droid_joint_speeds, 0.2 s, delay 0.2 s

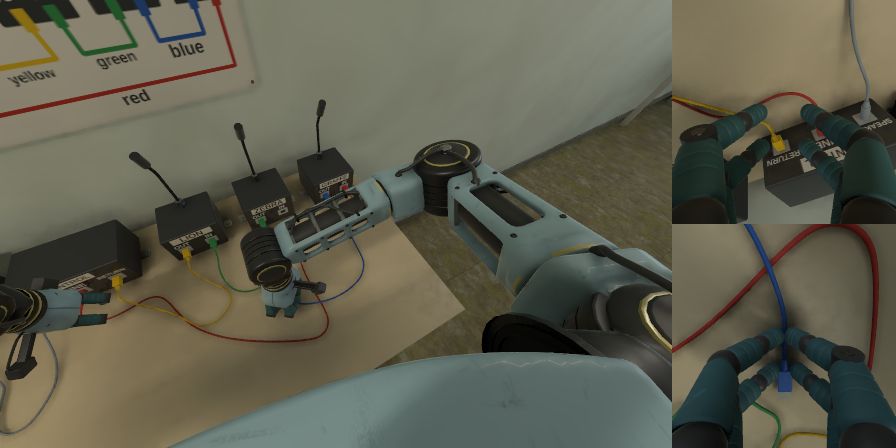R joints 76 12 -104 106 72 -78 -57, 325 32 16, 0 0 -100, -90 44 0, 0, tips 18 -7 132, 19 8 132, -19 13 131, -19 -12 131. L joints 47 97 -66 129 -118 63 123, 393 407 87, 30 15 -94, 12 97 20, 28, tips 19 22 131, 19 -22 131, -19 -22 131, -19 22 131. Torso joints 651. Base. Head -17 55. Camera 121 -19 580, 55 -17 -82, -29 -96 0

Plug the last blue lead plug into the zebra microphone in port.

[0.04, 0.01, 0.04, 0.05, 0.04, -0.05, 0.01, 1.00, 0.000, 0.000, 0.000, 0.000, 0.000, 0.000, 0.000, 0.000, 0.000, 0.000, 0.000, 0.000, 0.00, 0.00, 0.00, 0.00, 0.00, 0.00, 0.00, 0.75, 0.000, 0.000, 0.000, 0.000, 0.000, 0.000, 0.000, 0.000, 0.000, 0.000, 0.000, 0.000, 0.000, 0.000, 0.000, 0.00, 0.00, 0.00]
